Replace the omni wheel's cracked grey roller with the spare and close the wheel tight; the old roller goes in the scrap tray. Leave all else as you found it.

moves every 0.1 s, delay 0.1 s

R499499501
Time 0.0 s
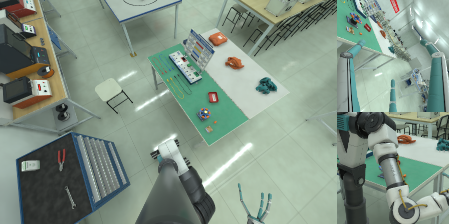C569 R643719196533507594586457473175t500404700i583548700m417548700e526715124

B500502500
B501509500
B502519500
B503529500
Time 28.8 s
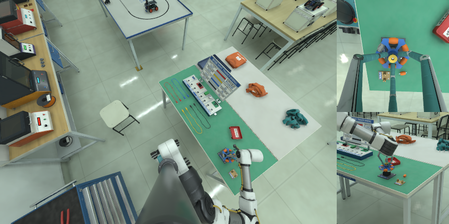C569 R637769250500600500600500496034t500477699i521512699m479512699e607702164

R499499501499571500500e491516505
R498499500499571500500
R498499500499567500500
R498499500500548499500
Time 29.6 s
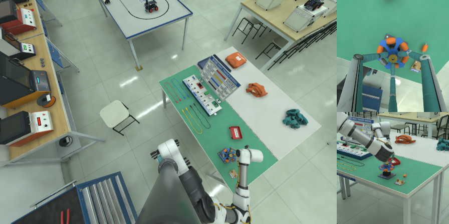C569 R637769250500600500539500408034t500477699i521512699m479512699e602711167

R498499501t500503500i498499500m502499500
Rt500506498i492495498m508495498
Rt500510496i486492494m515491494
Rt500513496i482490493m518489493
R499498501500497500500t500510497i484491494m516491494
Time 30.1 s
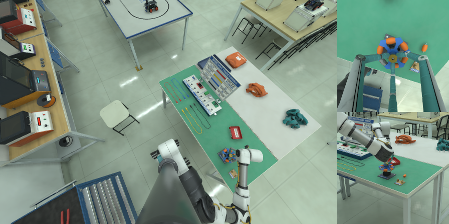C569 R637769250500600500538500408023t500483698i515509699m484509699e602711167

R499498501500478500500
R499498501500456500500
R498498501500439500500i486490494
R498498501500432500500e512478491
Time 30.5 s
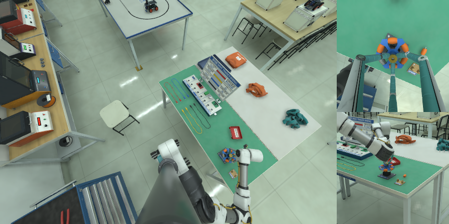C569 R637769250500600500556500417022t500484698i514510699m484509699e603710166

R498498501500430500500
R498498501500429500500
R498498501500429500500i488489495m517492494
R499498501500429500500
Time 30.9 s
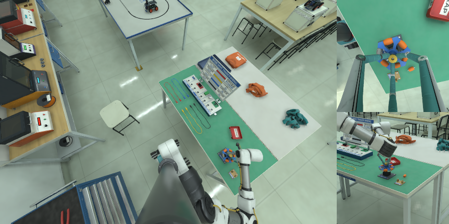C569 R637769250500600500598500481022t500483698i514509698m484509699e607703164

R499498500500429500500t500511496i487489494m518491493
R499498501500429500500t500512496i485488494m519491493
R499498501500429500500t500510497i488490495m516492494
R499498501500429500500
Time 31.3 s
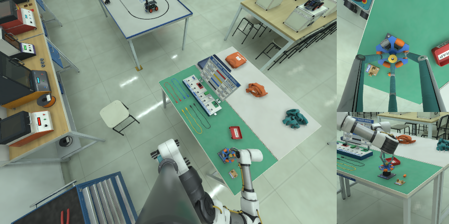C569 R637769250500600500582500558021t500483698i514508698m484508699e609698163

R499498501500429500500e508483496
R499498500500429500500t500512496i486490494m517493494
R499498501500429500500t500511496i487491495m515493495
R499498500500429500500t500514496i485490494m517492494
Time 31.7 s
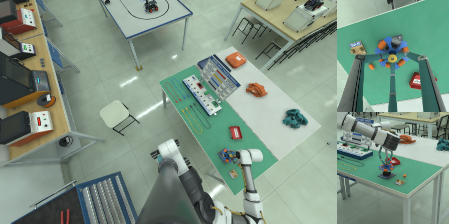C569 R637769251500600500514500599022t500482698i515508698m485508698e612693162

R499498501500429500500t500511497i487491495m514492495
R499498501500429500500t500512496i486491494m515492494
R499498501500429500500i485490494
R499498501500429500500t500511497i486491495m513492495
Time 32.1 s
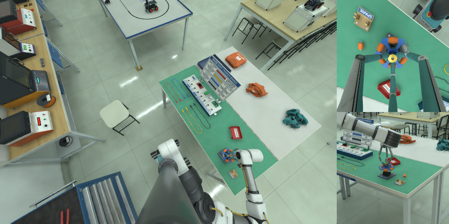C569 R637768250500600500438500579021t500482698i515508699m486509698e613689162

R499498501500429500500t500513496i484490494m515490494e505485498
R499498501500429500500t500515495i481488492m518489493
R499498501500430500500t500517495i479487491m520487492
R499498501500430500500
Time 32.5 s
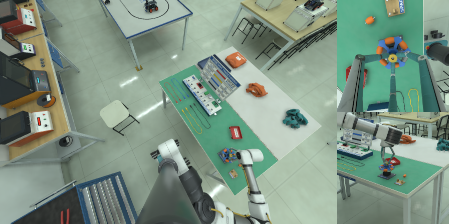C569 R637769250500600500400500509021t500483698i515508699m486509698e615685162

R499498501500429500500i479486491
R499498501501429500500m520486491
R498498501501429500500
R498498501501433500500
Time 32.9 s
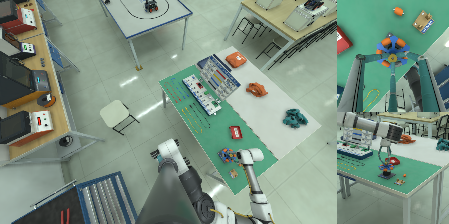C569 R637769250500600500424499435021t500484698i515509699m486509699e616682163

R498498501500451500500
hold
hold
hold
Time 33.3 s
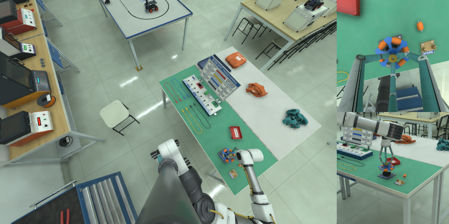C569 R636768250500600500473500404021t500484698i515509699m486509699e617680163

hold
hold
R499498501500522500500t500508497i489492496m510493496
R499498501500545499500t500499500i500500501m500500501e498503498
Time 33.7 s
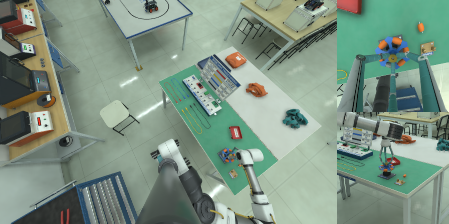C569 R636768250500600500477500403021t500484698i515509699m486509699e617680163

R499498501500563499500i501501500m499500500
R498498501500569500500t500498500m499500500
R498499501500570500500t500498500i501501499m498499499
R498500500500571500500t500497500i501501500m497501500
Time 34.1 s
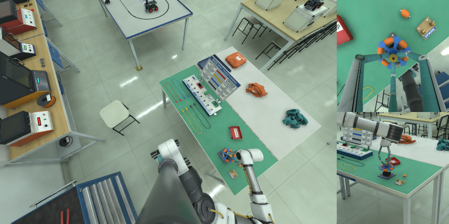C569 R637768251500600500428500431025t500482698i518509699m484510699e616682162

R498499500500571500500t500499500m498501500
R499499500500571500500i500501500
R499499500500571500500t500499501i501501500m498501500e496508498
R499499500499571500500t500498501
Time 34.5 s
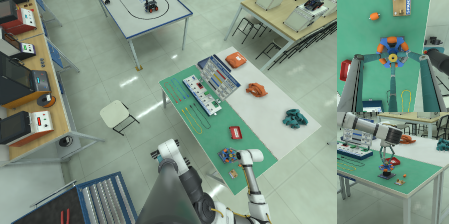C569 R637768251500600501401500515029t500479698i519511699m482511699e615686162

R499499500499571500500
R499499501500571500500t500498500i501501500
R499499500500571500500
R498499500500571500500
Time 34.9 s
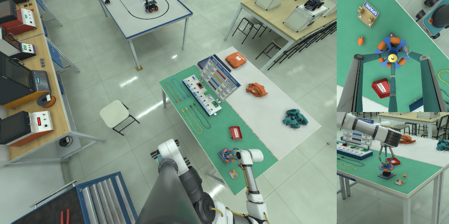C569 R637768250500600500435500576033t500477699i520511699m480512699e613689162

R498499501500571500500e495510500
R498499501499571500500
R499498501499571500500
R499499500500571500500m499500500
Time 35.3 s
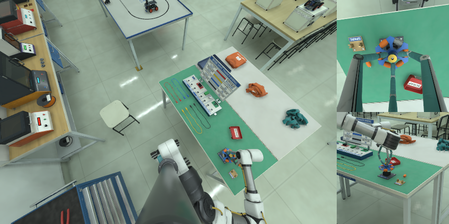C569 R637768251500600500520500598034t500476699i520512699m480512699e612693162

R499499500500571500500
R498499500500571500500
R498499501500570500500
R499499501500570499500e493513501
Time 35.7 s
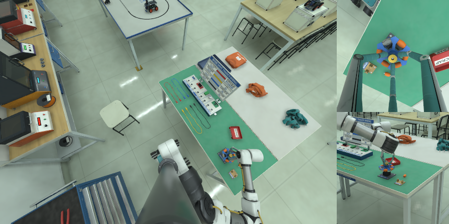C569 R637768250500600500585500553035t500476699i520512699m479512699e609698163

R499499500499571500500
R499498500499571500500
R499498501500571500500
R498499501500571499500
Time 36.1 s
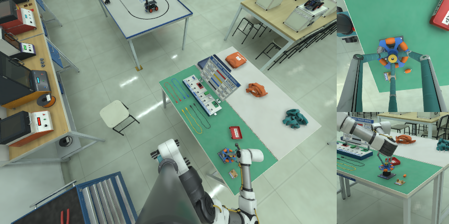C569 R637768250499600500597501476035t500476699i520512699m479512699e607702164

R498499500500571499500e489517504
R498499500499567500500
R499499500499548500500
R499499501500526500500
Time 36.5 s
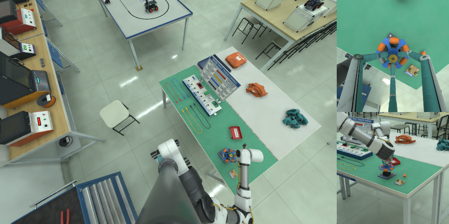C569 R637768250500600500551500414035t500476699i520512699m479512699e604709166

hold
Rt500502500i498498500m501499500
Rt500507500i493496500m506496500
Rt500511500i491494500m509495500
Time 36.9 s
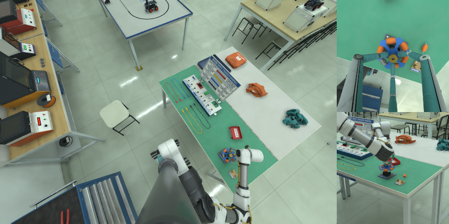C569 R637768250500600500538500408034t500477699i520512699m479512699e602711167

Rt500501500i497499500m502499500
Rt500504498i491495496m509495497
Rt500512495i482489492m518490493
R498499501500497500500t500516493i477486489m523487490
R498499501500478500500t500515494
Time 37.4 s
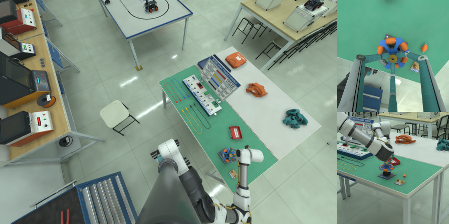C569 R637768250500600500538500408023t500483699i515509699m483509699e602710167

R498498501500456500500
R498498501500439500500i479486491
R498498501500432500500m521488491
R498498501500430500500e511479491
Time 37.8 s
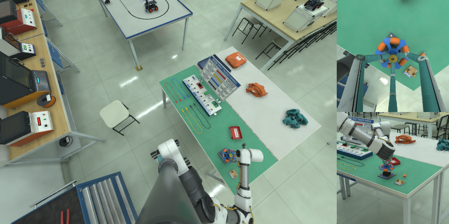C569 R637769250500600500570500429021t500484697i514509699m485509699e604708166

R498498500500429500500
R499498501500429500500t500508498i487490495m514492495
R499498500500429500500
R499498500500429500500
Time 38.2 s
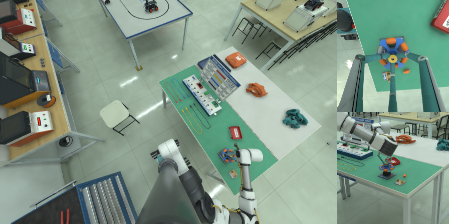C569 R637769250500600500600500501021t500484698i514509699m484509699e608701164

R499498501500429500500t500510497m515493494
R499498501500429501500
R499498501500429501500
R499498501500429500500e507483495
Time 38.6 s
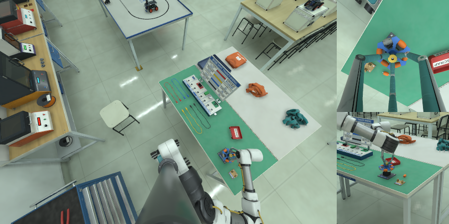C569 R637768250500600500568500573022t500483698i514508699m484508698e610697163

R499498500500429500500t500511496i486490494
R499498500500429500500
R499498500500430500500t500514496i483489493m517492494
R499498501500430500500t500513496
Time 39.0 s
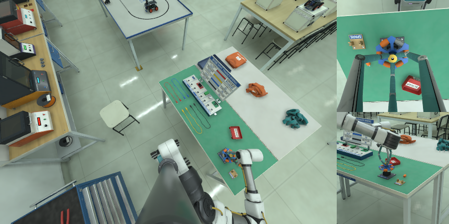C569 R637768250500600500494500600022t500483698i515508699m485508698e612692162

R499498501500429500500
R499498501500429500500t500515495i480488491m519489492
R499498501500429500500
R499498501500429500500t500516495i479487491m519489492e505486498
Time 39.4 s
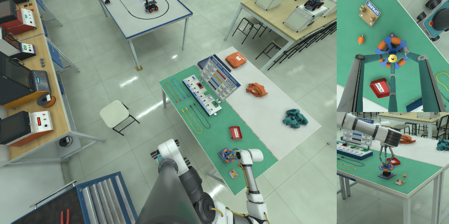C569 R637768250500600500424500565021t500483698i515508699m485508698e614688162

R499498501500429500500
R499497501500429500500
R499497501500429500500
R499497502501429500500
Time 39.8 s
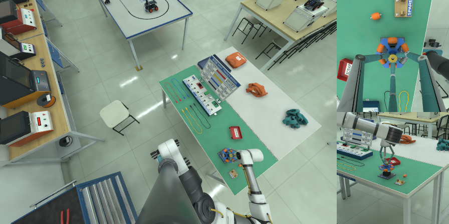C569 R637768250500600500400500490021t500483698i515508699m485509698e616684162

R498498501500429500500
R498498501500429500500
R498498501500433500500t500515495m519487492
R498498501500452500500
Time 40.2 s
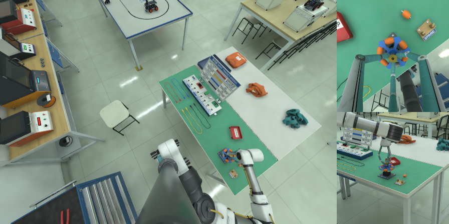C569 R637768250500600500431500428021t500483698i515508699m486509698e617681163

R498498501500473500500
hold
hold
hold
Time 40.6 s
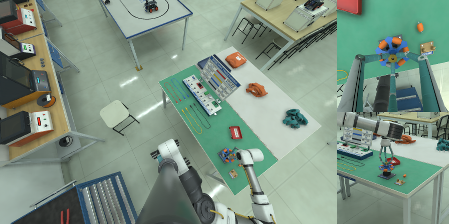C569 R636768250500600500477500403021t500483698i515508699m485509698e617680163

hold
R499494501m519486492
R499489501
R499483501e501490496
R500480502500501500500
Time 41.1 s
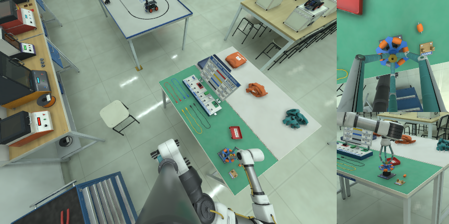C569 R636766250500600500477500403021t500483698i515508699m485508698e617679163

R507481506500503500500
R516484512500505500500
R530489521500508500500
R540494528500511500500
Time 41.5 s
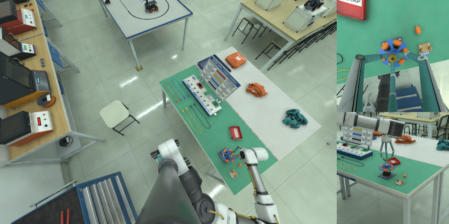C569 R640761253500600500474500403021t500483698i515508699m485508698e619676164

R547498532500514500500
R549501533500515500500
R544508530500515500500
R537514526500514499500
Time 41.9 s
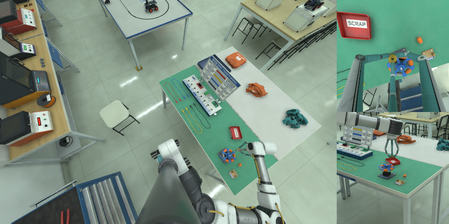C569 R653760262499600500461500408021t500483698i515508699m485508698e622677176

R529523520500514499500
R523530516500513499500
R516539511500513499500e497516524
R510546507500513499500
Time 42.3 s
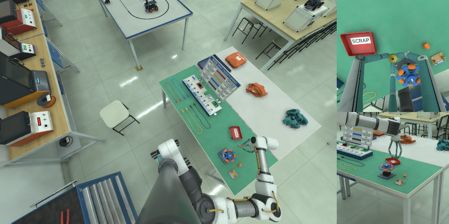C569 R665769269499600500446499416021t500483698i515508699m485508698e623681188

R504549504500513499500
R500549501500511499500
R499540501500508498500
R499531500500505499500
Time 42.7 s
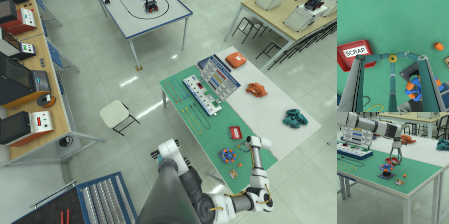C569 R667785271499600500434499425021t500483698i515508699m485508698e621687195

R499520500
R499513500t500512496i484490494m514490494
Rt500504499i495497498m505496498
R498502500t500499500i501500500m499500500
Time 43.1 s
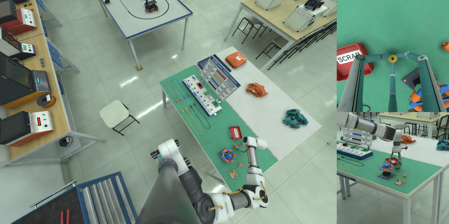C569 R668792271499600500432499427021t500483698i515508699m485508698e619692197

Rt500499500i501501500m499501500
Rt500498500i501501500m499501500
Rt500498500i502501500m499501500
Rt500497500i502501500m498501500
Rt500498500i503501500
Rt500498500i503502500m498502500
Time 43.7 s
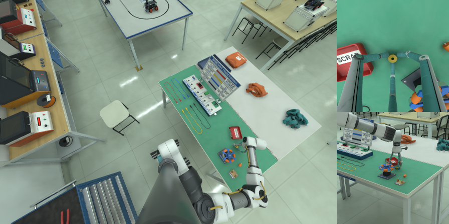C569 R668793271499600500432499427029t500479698i518510699m481510699e619692197

Rt500498501m498502500
Rt500498501i502501500
Rt500498501m499501501
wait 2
R499494501t500494500i505504500m495503500
R499488501
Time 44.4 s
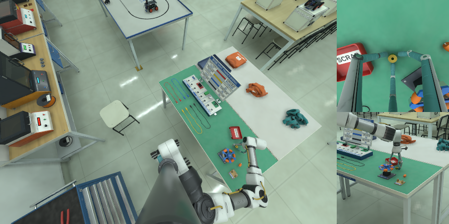C569 R668793271499600500432499427036t500475699i521512699m479512700e619692197

R499476501500501499500t500495500
R498466500500503500500m498501500
R498455499500504500500
R496450498500505500500e508478485
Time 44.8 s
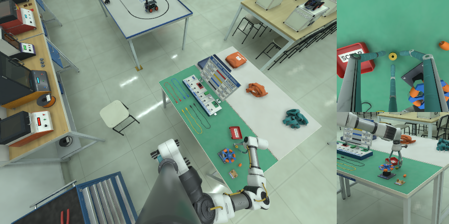C569 R668787271500600500431500427048t500469699i526516699m474515700e620690195

R492451495500506500500e507478481
R486454492500506500500
R480462488500507500500
R474469485500507500500
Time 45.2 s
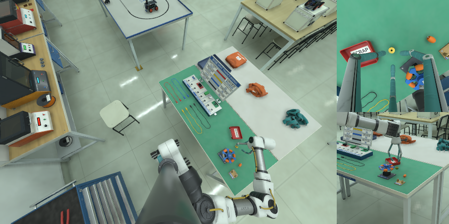C569 R666773270500600500427500431049t500469699i526516699m473516700e622683189

R467478480500507501500
R462484476500507501500
R455491471499508501500
R450495469499508500500
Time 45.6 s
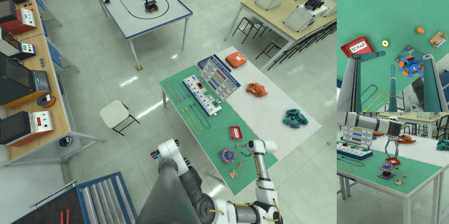C569 R656763263500600501422501438049t500469699i526516699m473516700e622680178

R451499470500508500500
R457503473500506501500
R469511481500505501500
R480517488
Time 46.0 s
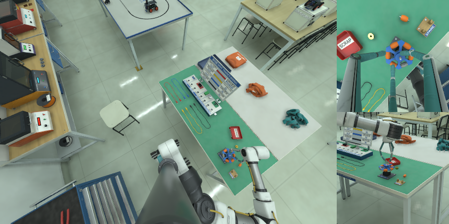C569 R642762253501600501416501445049t500469699i526516699m473516700e618680165

R489521495
R495520498t500502500i499499500m502498500
R497517500i497498500m504498500
R499513501t500509498i489493497m512493497
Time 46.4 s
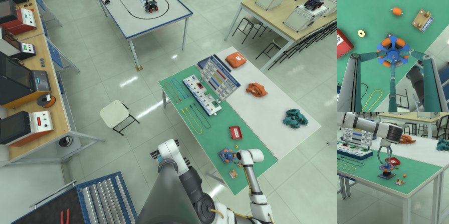C569 R637768250500600500415500447049t500469699i526516699m473515700e616683162

R499508501t500501500i500499500m501500500
Rt500508499i492495499m508495498
Rt500497501i504503502m495503501
Rt500500501i500501501m500500501
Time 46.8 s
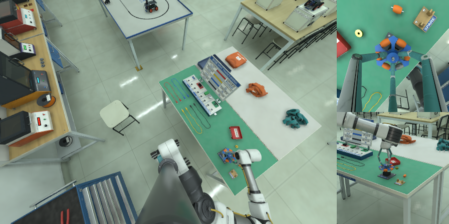C569 R636772250500600500415500447035t500475699i521512698m480512699e615684163

Rt500502500i496498500m503498500
Rt500512497i485491496m516491496
R499499500t500520494i476486491m524486491
Rt500516495i479488492m521489492
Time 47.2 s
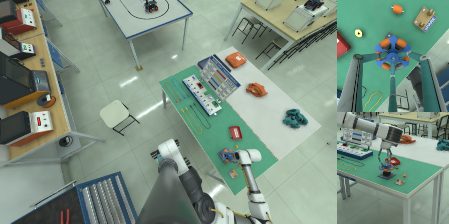C569 R637773250500600500415500447031t500477699i519511699m482510699e615685163

hold
hold
R499494500t500511497i483490494m516492494e501495499
R499489501e502492498
R499483501
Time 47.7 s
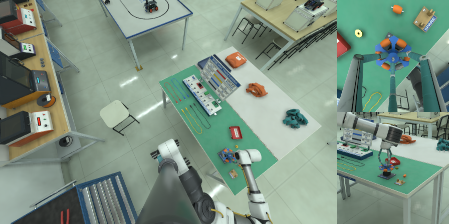C569 R637772250500600500415500447029t500479698i518511699m483510699e615684162

R498480501i483489494
R498478500
R498477500
R498477501t500513496i480488492m519491493
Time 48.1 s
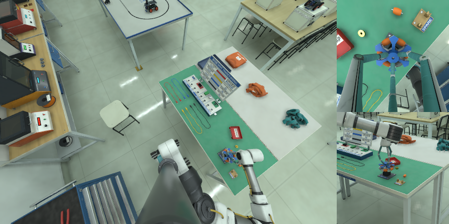C569 R637768250500600500415500447029t500479698i519511699m483510699e616681162

R497476505500501500500t500515496i478487491m521489492
R492480514500502500500t500517495i475485490m524488491
R486486525499503500500
R478492540499504500500
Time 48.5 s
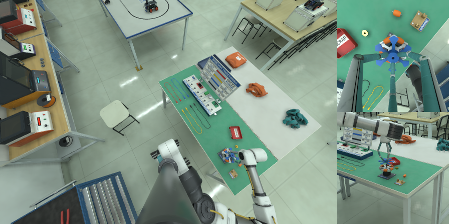C569 R636760252500600500415500448028t500479698i518511699m483509699e617679162

R473495551500506500500
R470499557500507500500
R470502556500508500500
R473509550500508500500
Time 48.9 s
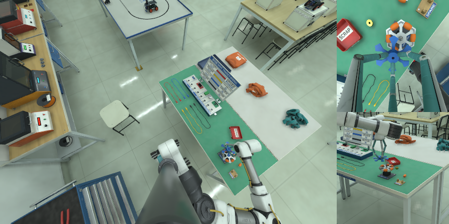C569 R629758264500600500412500452028t500479698i519511699m484509699e620682175

R476515543500508500500
R481524534500507500500
R485532527501507500500
R489543518501507500500
